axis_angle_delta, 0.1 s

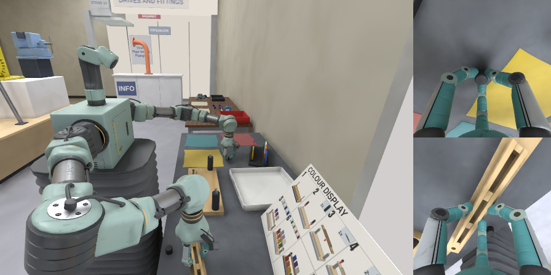R 393 -343 60, 0 0 -100, -99 -16 0, 28, tips 0 -27 147, 16 10 145, -17 10 145. L 603 366 21, 0 0 -100, -50 -87 0, 15, tips 0 14 145, 14 -8 146, -14 -9 145. Base. Camera 406 -779 617, 5 93 -37, 100 -5 1

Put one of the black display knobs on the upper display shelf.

right position: 0.0 0.1 4.7; gripper: 1.3; thumb: 0.0 1.1 -0.4; index: 0.0 -0.7 -0.1; middle: 0.1 -0.6 -0.1
left position: -0.1 0.0 2.0; gripper: 2.9; thumb: 0.1 -2.7 -1.7; index: -4.0 2.3 -4.2; middle: 3.7 1.8 -3.1
base: 0.0 0.0 0.0
